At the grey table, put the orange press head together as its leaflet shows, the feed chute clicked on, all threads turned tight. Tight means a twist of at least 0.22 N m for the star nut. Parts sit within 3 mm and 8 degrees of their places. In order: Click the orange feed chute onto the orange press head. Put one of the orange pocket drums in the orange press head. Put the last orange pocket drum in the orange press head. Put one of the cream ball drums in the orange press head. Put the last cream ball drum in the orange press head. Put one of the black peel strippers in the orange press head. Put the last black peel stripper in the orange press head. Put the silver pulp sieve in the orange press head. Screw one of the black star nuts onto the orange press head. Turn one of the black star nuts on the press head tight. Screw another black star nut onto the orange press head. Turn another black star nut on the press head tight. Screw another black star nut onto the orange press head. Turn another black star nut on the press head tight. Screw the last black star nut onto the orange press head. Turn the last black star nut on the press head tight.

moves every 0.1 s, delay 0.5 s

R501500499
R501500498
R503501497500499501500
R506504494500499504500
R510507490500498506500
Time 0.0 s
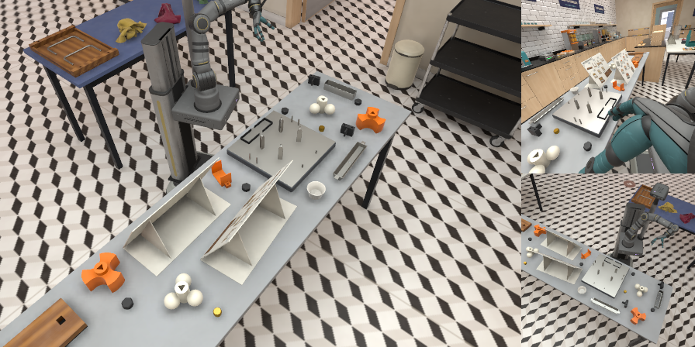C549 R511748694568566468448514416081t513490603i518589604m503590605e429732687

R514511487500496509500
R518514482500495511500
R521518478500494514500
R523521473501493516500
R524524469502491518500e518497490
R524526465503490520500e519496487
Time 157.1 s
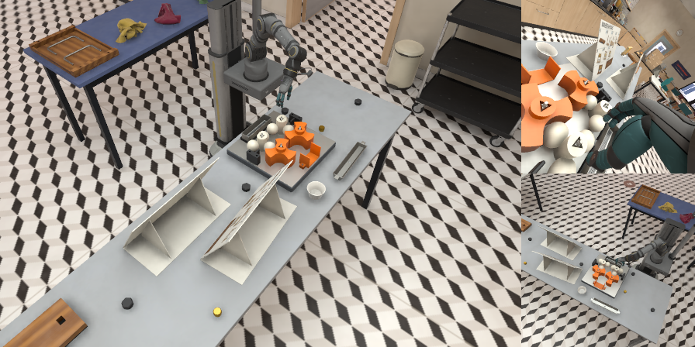C549 R527781596500600500442500419050t513508605i520571606m505571605e507737690

B515430500
B515430500
B514431500
B513435500
B512440500
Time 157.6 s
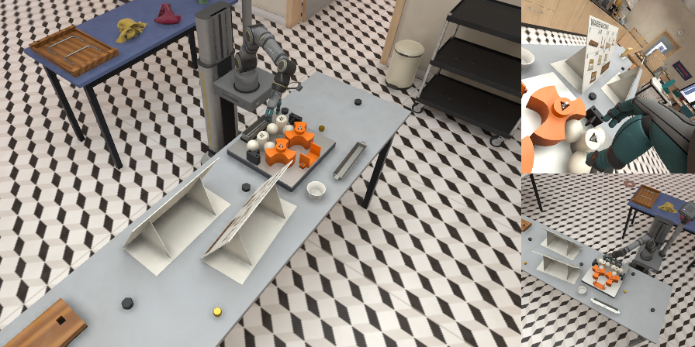C549 R512781566500600500442500419050t513508605i520571606m505571605e493736661

B511446500
B510453500
B508462500
B506471500
B504481500
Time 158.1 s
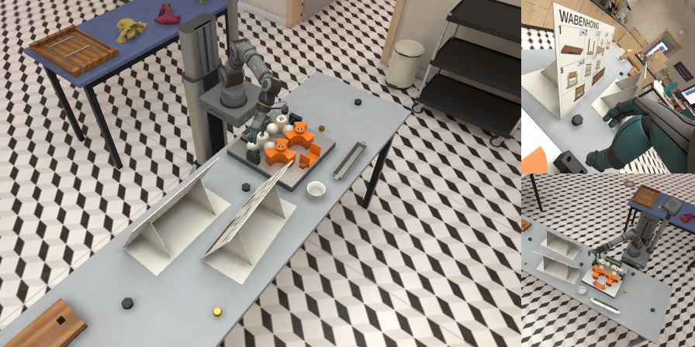C549 R497781535500600500442500419050t513508605i520571606m505571605e477736629

B502491500
hold
hold
hold
hold
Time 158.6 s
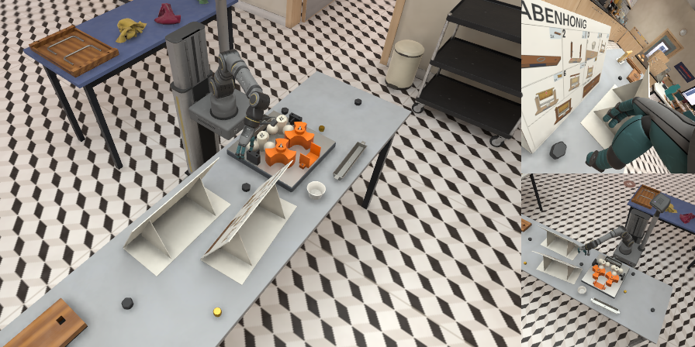C549 R488781518500600500442500419050t513508605i520571606m505571605e469736612

R500515500
R500532500
R500549499
R500558499
R500562499
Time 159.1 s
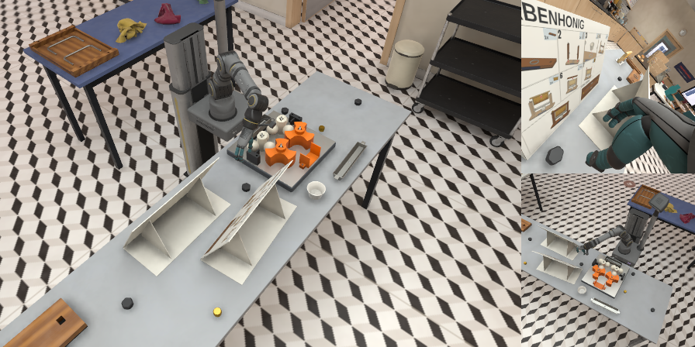C549 R488781518500600500442500419050t513508605i520571606m505571605e468736612

R500562500
R500553500
R500541500
R500524500
hold
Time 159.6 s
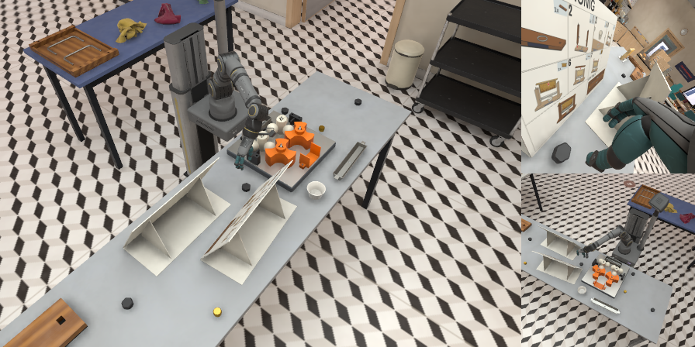C549 R488798517500600500442500419050t513508605i520571606m505571605e470738610

hold
hold
hold
hold
R500500499
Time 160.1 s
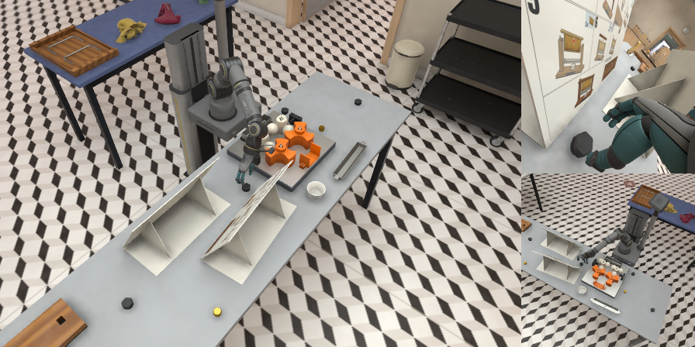C549 R488817517500600500442500419050t513508605i520571606m505571605e472741607

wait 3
R499510500
R499521500
R499528500
R501528500
R500525500
R500520500
R500512500
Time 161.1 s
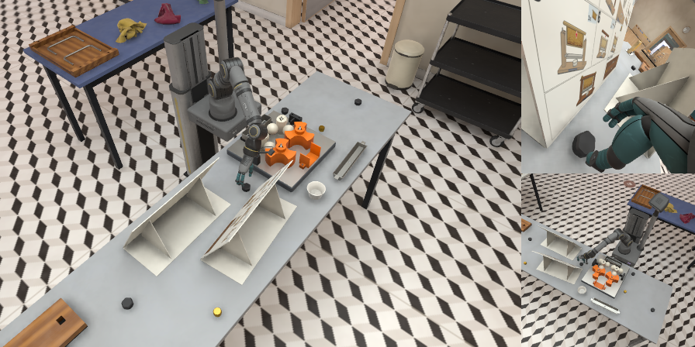C549 R488822517500600500442500419050t513508605i520571606m505571605e473742606

R500505500
hold
Rt500502500i500498500m500497500
R500500500t500508500i500492500m500492500
Rt500512500i500488500m500488500
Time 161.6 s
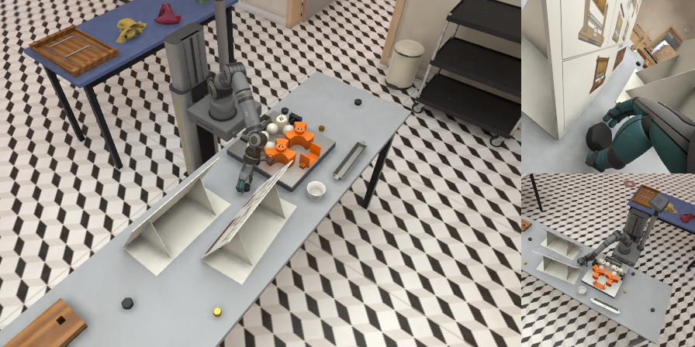C549 R488831517500600500442500419050t513508605i520571606m505571605e476745603

Rt500511500i500488500m500488500
Rt500511500i500488500m500488500
Rt501504499i499498499m500500499
Rt501509497i499498498m500500498
Rt501511497i499498498m500500498
Rt501512498i499494499m500495499
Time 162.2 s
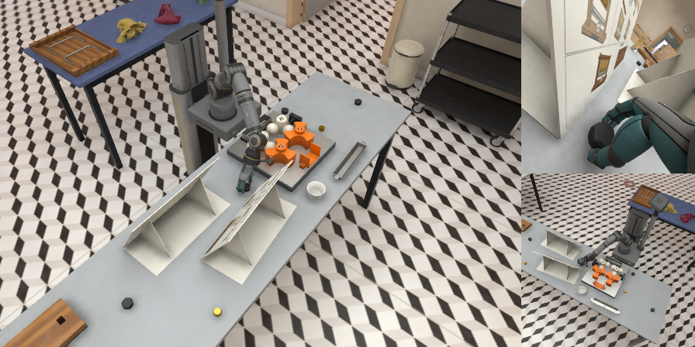C549 R488831517500600500442500419034t512516605i520562606m505561606e476745603

Rt501510499i499492499m500494499
hold
hold
hold
R501485500500498500500
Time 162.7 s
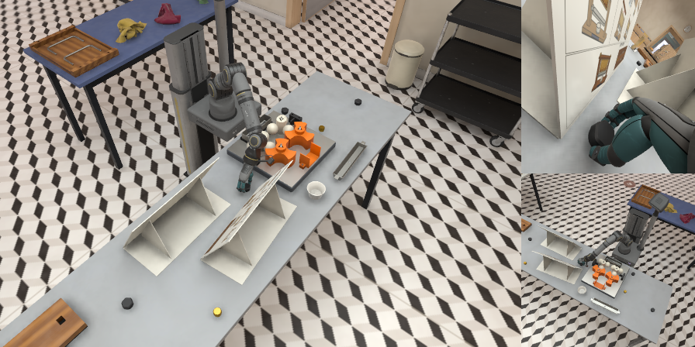C549 R488831517500600500442500419033t513517604i520563605m505562605e476745603

R502472501500496500500
R505466505500490501500
R508471508500484503500
R511477510500479503500
R512480511500477504500
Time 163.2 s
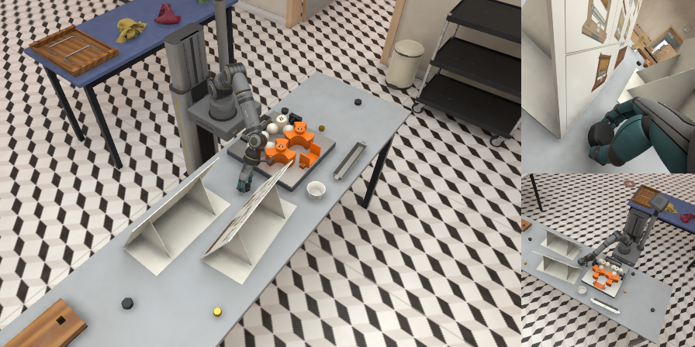C549 R488831517500600500442500419032t513516605i520561605m505560605e475745604

R512481511500477503500
R512481511500477503500
R512481511501477503500
R511481511501477504500
R512481511500477504500
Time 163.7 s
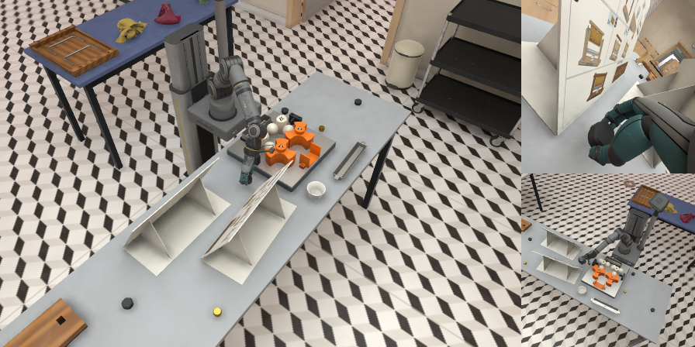C549 R491819520497600500460498408032t513516605i520561605m505560605e471738611

R512481511500477503500
R512481511500477503500
R511481511500477503500
R511481511499476503500
R511482511499476503500
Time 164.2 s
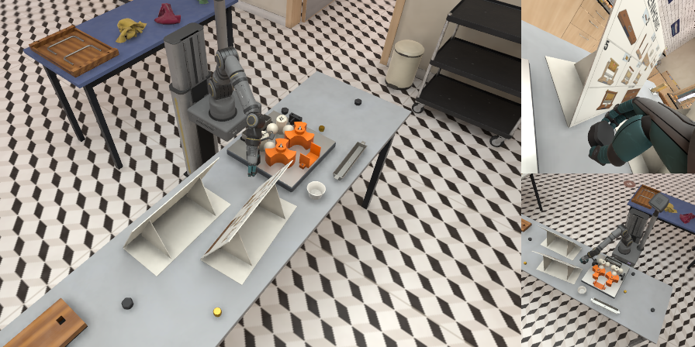C549 R497810525491600498498497400032t513516605i520561605m505560605e466733618

R511482511499477503500
R512481511498477503500
R512481511498477503500
R512481511498477502500
R511481511498477502500t500512498i499494499
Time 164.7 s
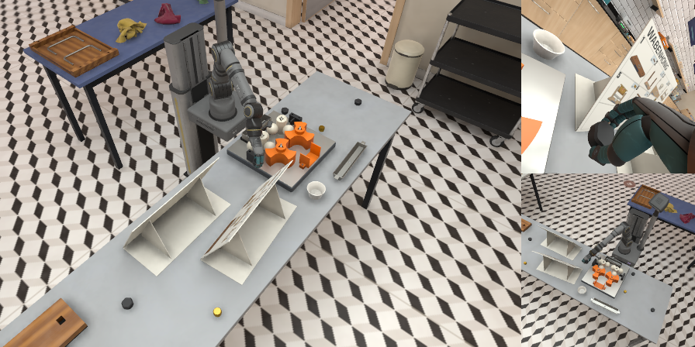C549 R501801531488599493534497406032t513516605i520561605m505560605e461730623

R511481511497476502500
R511481511497476502500
R511482511497476502500
R511482511498477502500
R511482511498477502500
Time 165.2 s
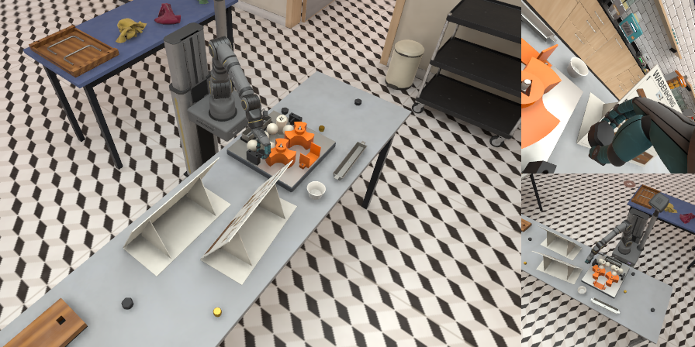C549 R506794535488598486561496421032t513516605i520561605m505560605e458728628

R511481511497477502500
R511481510497477501500
R511481511497476501500
R511482511497476500500
R510482511497477500500
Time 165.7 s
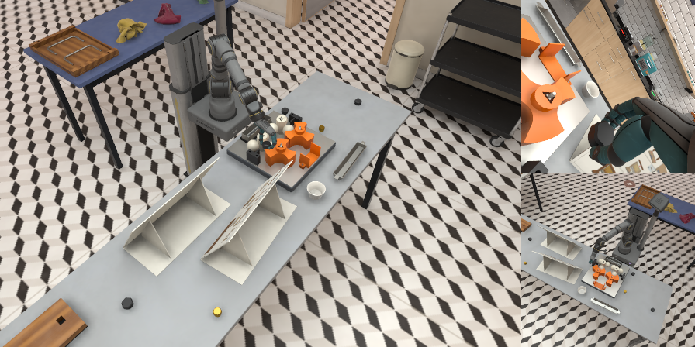C549 R511786540491597478585496448032t512516605i520561605m505560605e457728631

R510482510497477499500
R510482510497477499500
R510482510497477499500
R510481511497477500500
R511482511497477500500e496503486
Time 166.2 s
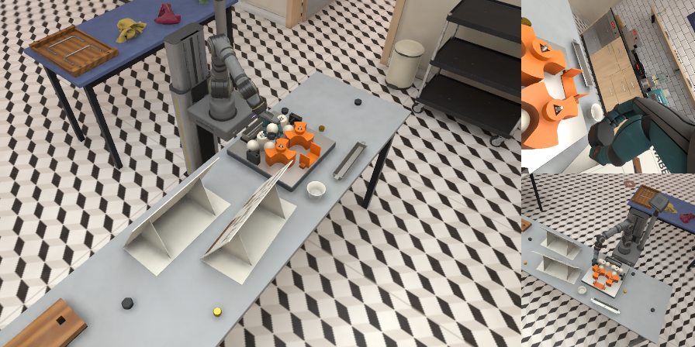C549 R516777545499596471598495482032t512516605i520561605m505560605e457728631

R511484510497477500500e496504483
R510488509499477500500e497506480
R510500509502478502500
R510515508506480504500
R509533505511485507500
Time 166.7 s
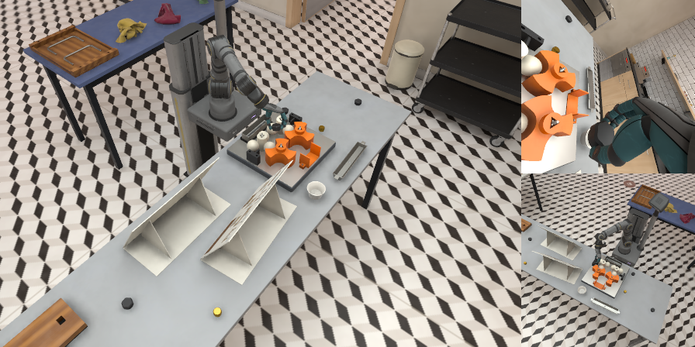C549 R522768550512594468598495521032t512516605i520561605m505560605e457728627

R506546502514490510500
R504553499515495511500
R502554498514498511500
R502547498512500510500
R501538499510500508500
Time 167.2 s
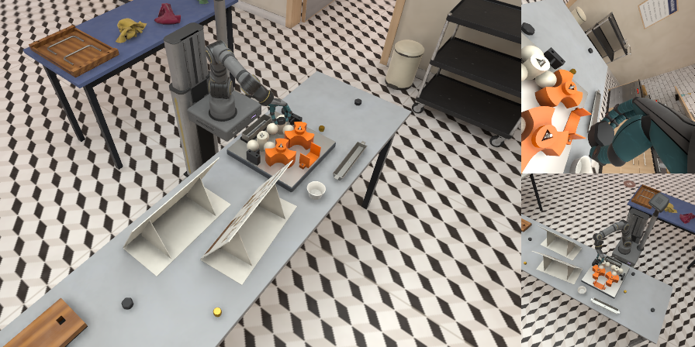C549 R526771555517596477587496550032t512516605i520561605m505560605e457732616

R501523499506500505500
hold
R500502500
hold
hold
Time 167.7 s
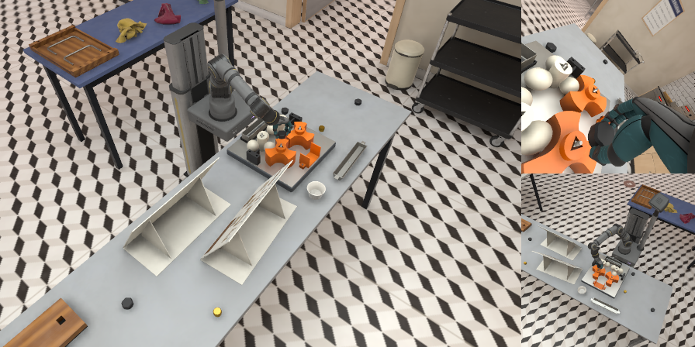C549 R527791555503600496585499553032t512516605i520561605m505560605e461741603

R500501500
R500503499
R500505499499499499500
R500506499
R500506499
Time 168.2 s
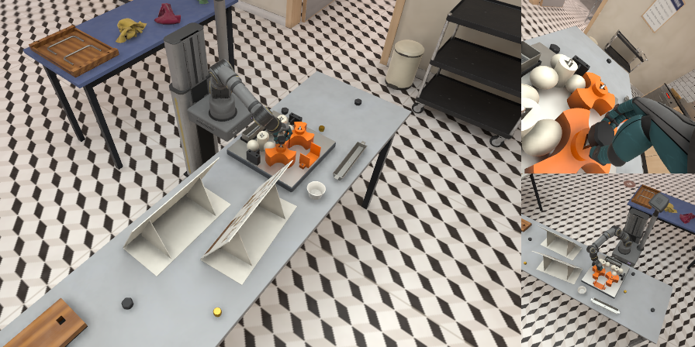C549 R527795555500600500585500553032t512516605i520561605m505560605e462742602

R500506499
R500506499
R500506500
R500506500
R500507500
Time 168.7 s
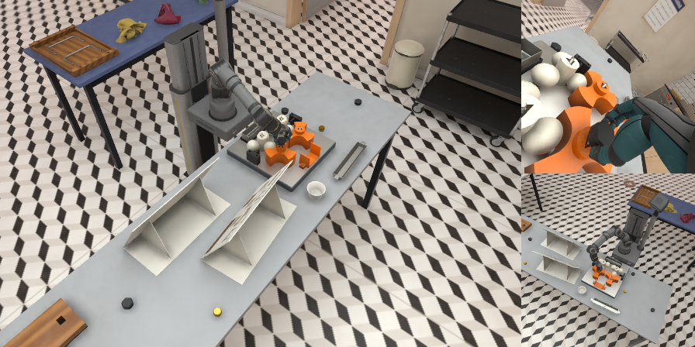C549 R527798554501600499584500554032t512516605i520561605m505560605e461742602

R500505500
R500503500
hold
hold
R500501501t502513498i499493499
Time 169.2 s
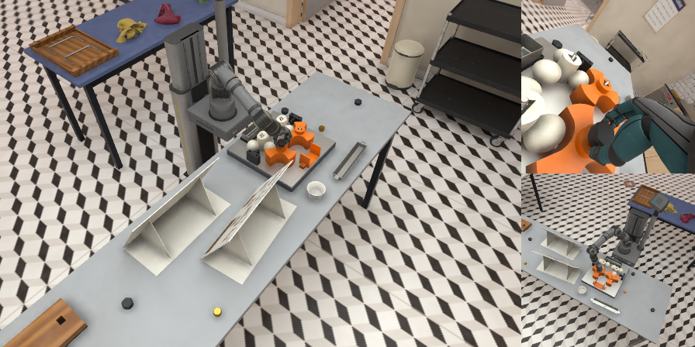C549 R527800554501600499584500554032t512516605i520561605m505560605e461742601

R499501502501504501500t502515497i499492499m500494498
R500500502501522501500
R500500502501541501500
R500500502500556500500t504515497
R499501501500561500500
R499501501500562500500
R499501501500561500500
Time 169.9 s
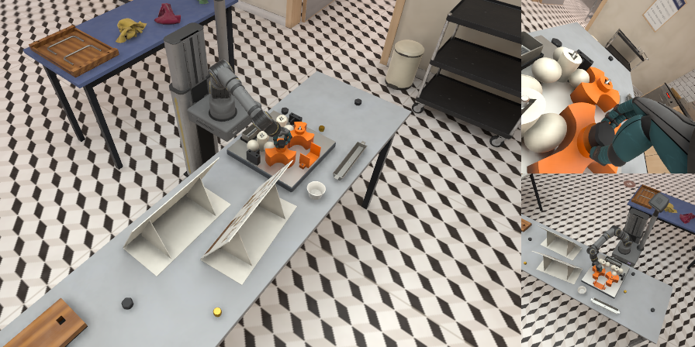C549 R527801555500600500588500548032t511516605i520561606m505560605e461741603

R500501502500556500500
R500501502500550499500
R500501502500546499500
R501501502500544500500
R501501502500544500500
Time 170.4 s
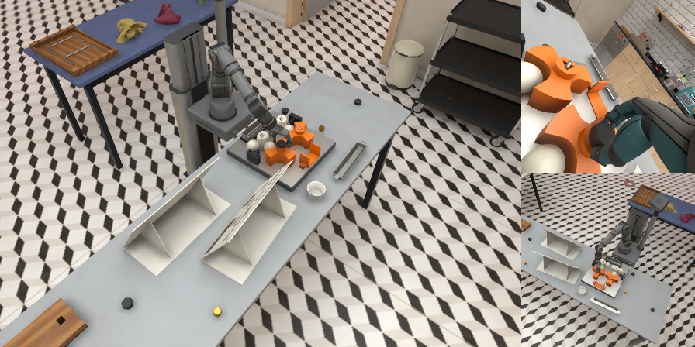C549 R526801555499600500593501463032t511516604i520561606m505561605e460730623

R501500501499547500500
R501500501499552500500t505514497i499490498m500492498
R501500500499558501500
R502500500499561501500
R502500500499562501500
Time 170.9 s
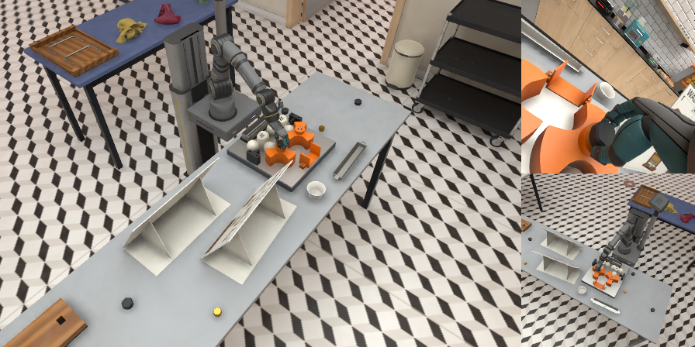C549 R526801555500600501545501411032t511517604i520562606m505562605e462728632

R502500500499562500500
R501500500500562500500
R501500500500562500500
R501500500500552501500
R501500500500533501500
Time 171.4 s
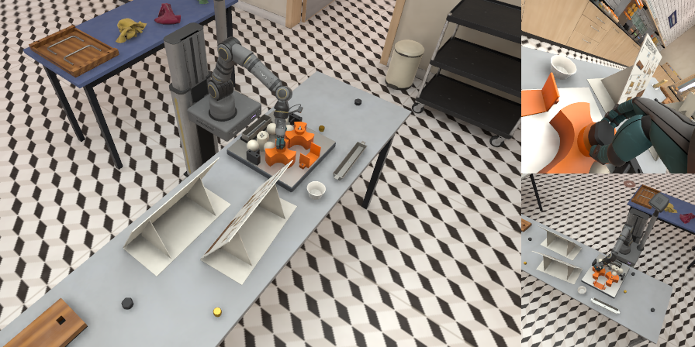C549 R526801555500600500463500407032t513517604i521562606m505561605e473732625

hold
hold
R500500499
Rt502512497i499492498m499495498
Rt501507499i499496499m500497499
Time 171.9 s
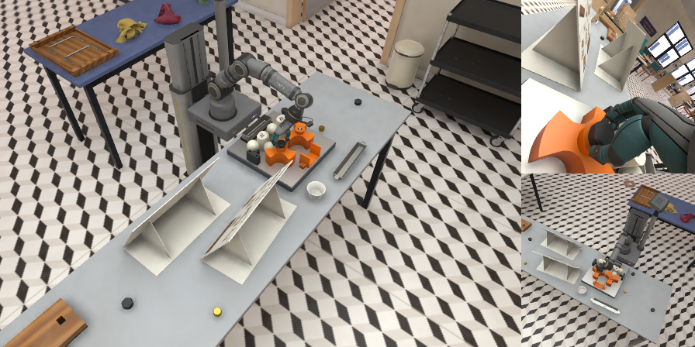C549 R526801555500600500407500464032t513517604i521562606m505561605e488744614

Rt500501500i500499500m500499500
Rt500499500i500501500m501501500
R500500499500501500500t500499500i500502500m500502500
Rt500498500i500502500m500502500
Rt501498500i500503500m500503500
R500500500500491500500t500495500i500505500m500505500
R500500500500471500500t500497500
R500499500500451500500i499502500
R499499500500441500500
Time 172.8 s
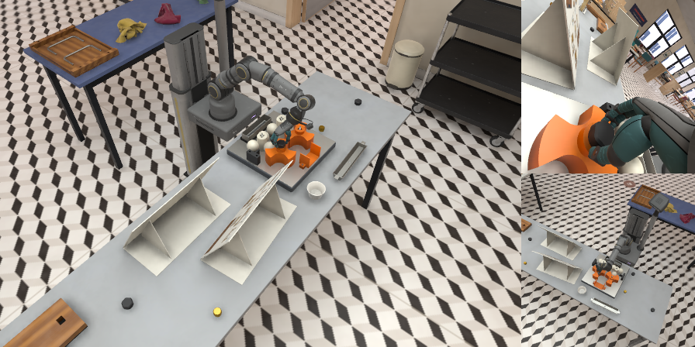C549 R526801555500600500405500468036t513514605i521564606m505563605e489745614

R499499500500438500500
R500499500500437500500
R500499500500437499500
R500499501500437499500
R499500500500440499500
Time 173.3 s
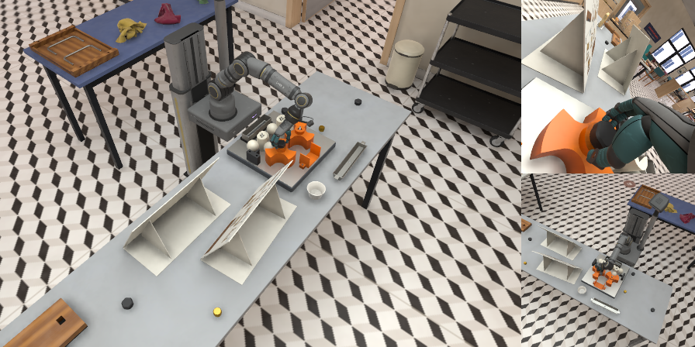C549 R526801555500600500424500435044t513511605i520568606m505568605e481737620

R499499500500446499500
R499499498500452499500
R500499498500455499500
R500499497500456500500
R501499498500455499500e493504480
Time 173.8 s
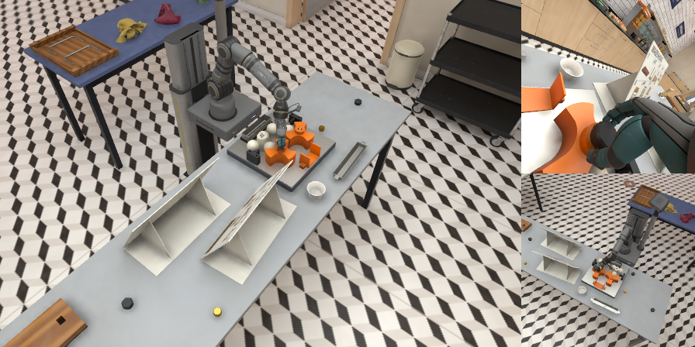C549 R526801555500600501510501400044t513511605i520568606m505568605e465728631

R501499498500450499500
R501499498501443499500
R501498499501438499500
R501499499501437499500
R500499499501437499500
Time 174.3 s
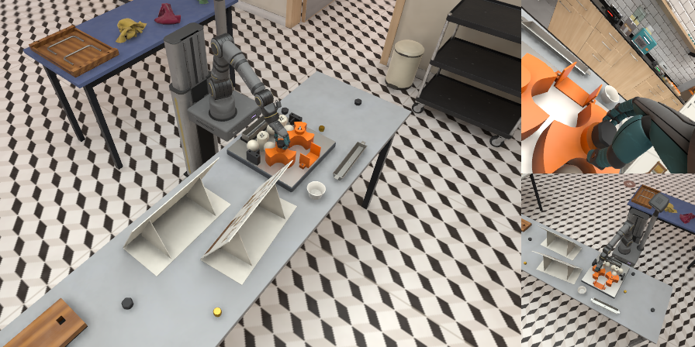C549 R526801555499600500574501432045t513511605i520568606m505568605e461728629

R500500499501437499500
R499500499501437500500
R499501500501438500500t499502500i500499500m500498500
R499501500501454501500t499508500i500493500m500493500
R500501500501475501500t500512500i500488500m500488500
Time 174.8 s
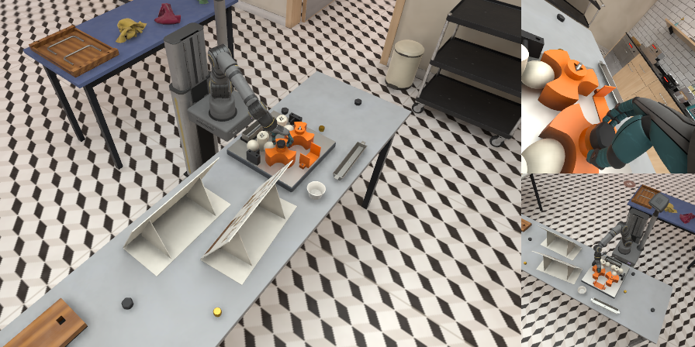C549 R527801555499600499599501513045t513511605i520568606m505568605e460736610

R500500500500491501500t500501500i500499500m500499500
R500500501500499501500t500504499i500501499m500501499
R500500500500516500500t500510498i500500499m500500499
R500500500500538500500t500513498i500496499m500496499
R500499501500555500500t500512498
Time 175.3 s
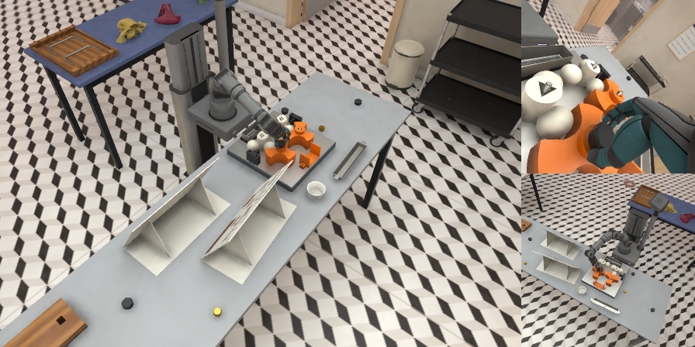C549 R526801555500600500555500584038t513514605i520564606m505564605e468752593

R500499501500562500500t502514497i499493499m500494499
R501499501500563500500t502515497m500493498
R501500501500563500500t503515497
R500500501500563500500
R500500500500563499500
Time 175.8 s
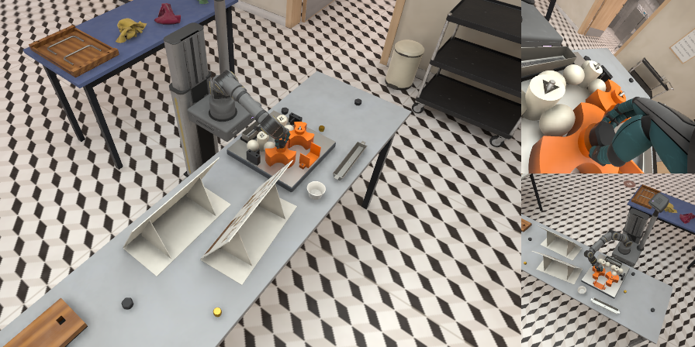C549 R526801555500600500578501563033t512517604i520562605m505562605e463745599

R500499500500559499500
R500499500499553500500
R500500501499548500500
R500500501500545500500
R501499501500545500500t504513497i499492498
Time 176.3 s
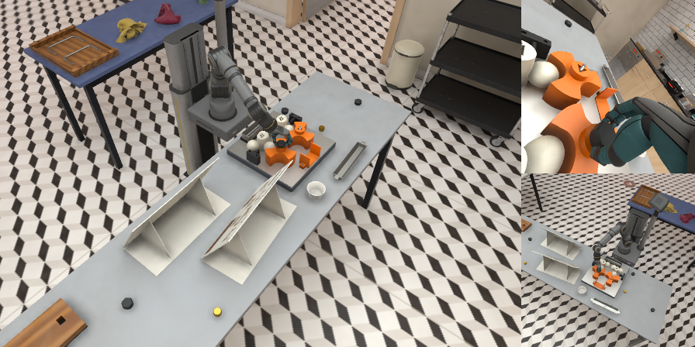C549 R526801555499600500598501482032t511517604i520561605m505561605e460731621

R501500500500547500500
R501499500499553500500
R501499500498558500500
R501499499498562501500
R501499499499563501500
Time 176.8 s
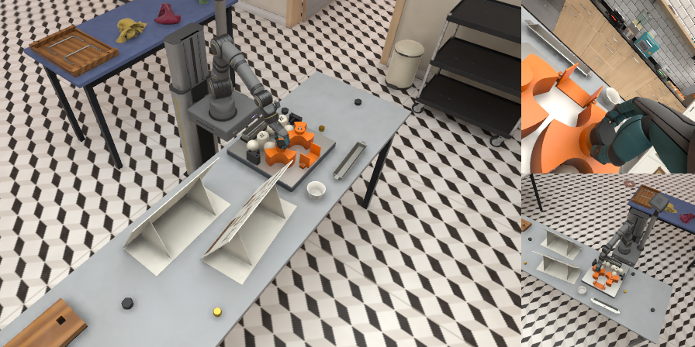C549 R526801555500600501552501414032t512518604i520563605m505563605e462728631

R500499499499564501500
R500499500499564501500
R500499500499564501500
R500499500500557501500
R500499500500538501500
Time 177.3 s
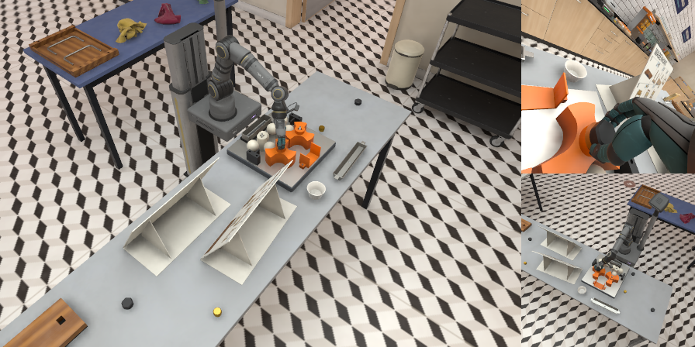C549 R526801555501600501469501405032t514518604i520562605m506562605e472731626

hold
Rt500514497i499493499
hold
hold
Rt500509498i499495499m500496499
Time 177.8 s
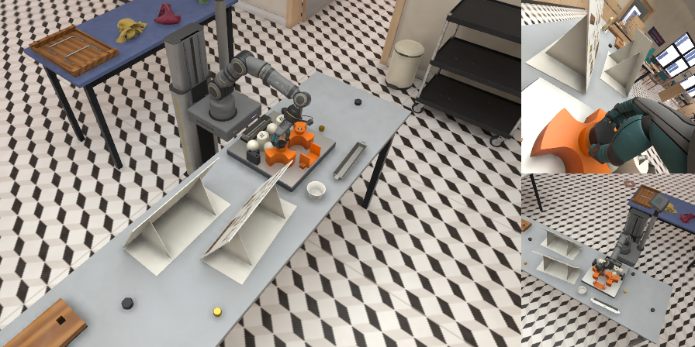C549 R526801555500600500409500459032t515517604i520562605m506562605e488744614

Rt500502500i500499500m500499500
Rt500499500i500501500m500501500
R499499500500501500500t500499500i500502500m500501500
Rt500498500i500502500m500502500
R500500500500497500500t500498500i500502500m500503500
R500500499500479500500t500496500i500503500m500504500
R500500500500459500500t500497500i500502500
R499499500500444500500t499497500
R499499501500438500500
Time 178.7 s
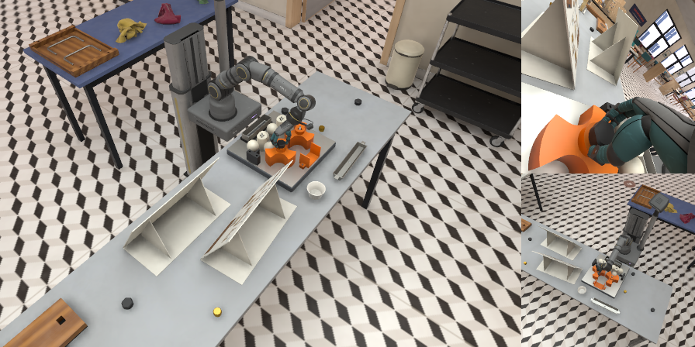C549 R526801555500600500405500468036t515515604i521564605m506563605e489745614

R500499500500437500500
R500499500500437500500t499500500i499501500
R500499500501437500500
R499499500501438500500t499500500
R499499500500444499500
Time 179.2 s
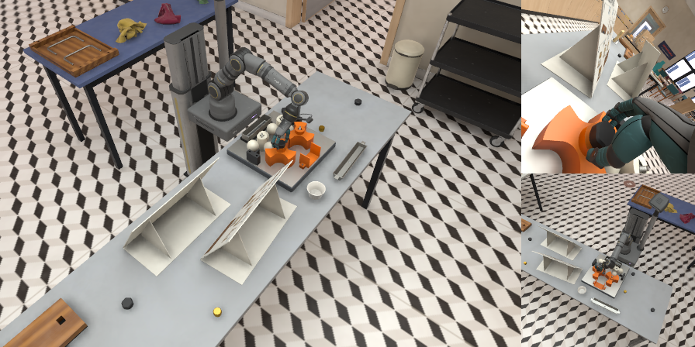C549 R526801555500600500439500421043t514511605i521567605m506567605e479735622

R500499499500450499500
R500499498500454499500
R500499497500455499500
R500499497500456499500
R501499498500453499500e492505475
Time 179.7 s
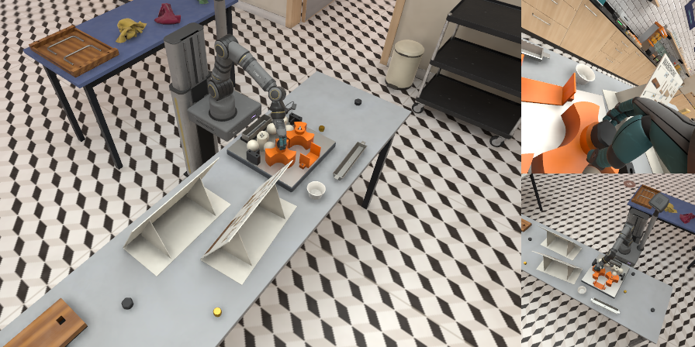C549 R526801556499600500536501407044t513511605i520568605m506567605e464728631

R501499499501446499500
R501498499501440499500
R501498499501437499500
R501499499501437499500
R499500499501437500500
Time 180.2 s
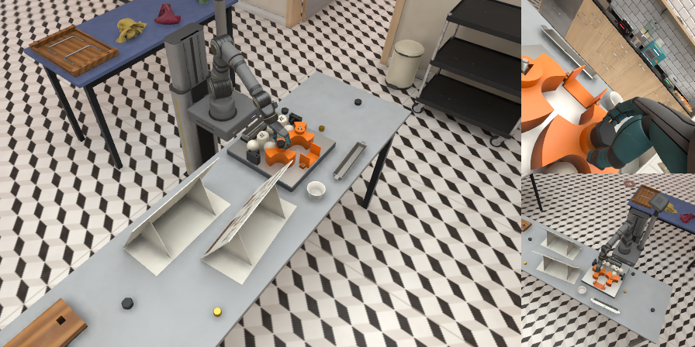C549 R526802555498600499587501451044t513511605i520568605m506568605e461729628

R499501499501436500500
R499501500501436501500
R499501499501447501500t500505500i500495500m500495500
R499501500501467501500t500511500i500489500m500490500
Rt500503500i500499500m500499500
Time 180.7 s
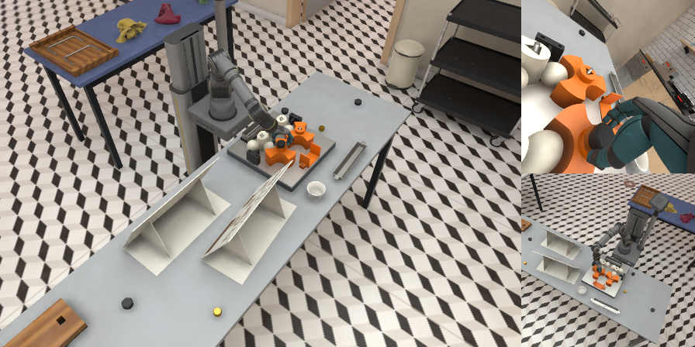C549 R527801555500600499590501543044t513511605i520568605m506568605e460738607

R500500501500496501500t500506499i500498500m500499499
R500500500500508500500t501511498i500497499m500498499
R501500500500529500500t501514497i500495499m500495498
R500499501500548500500t501514497i499494499m500494499
R500499501500560500500t501514497i499494499
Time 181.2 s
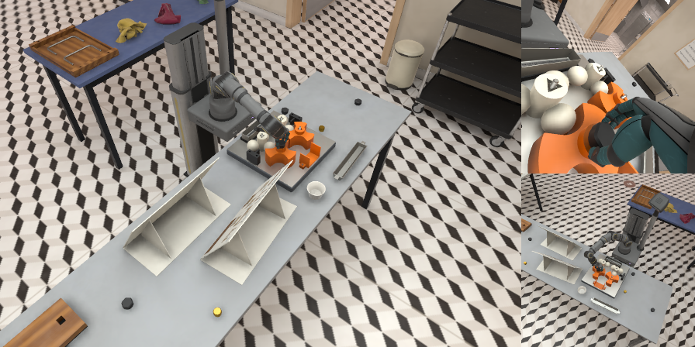C549 R526801555500600500552500585034t513515605i520562605m506562605e468752593

R501499501500563500500
R500499500500564499500
R500499500500563499500
R500500500500563500500
R500500500500560500500
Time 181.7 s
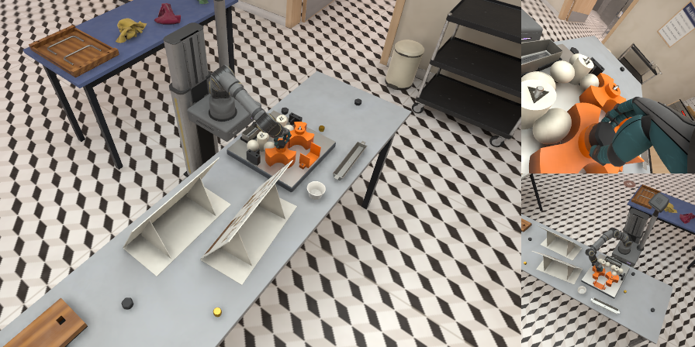C549 R526801555499600499584501554032t512517604i520561605m506561605e461742601

R500500500499555500500
R500499500499549500500
R500499500499546500500
R500500500500545500500t503512498i499493499m499493498
R500500500500545500500
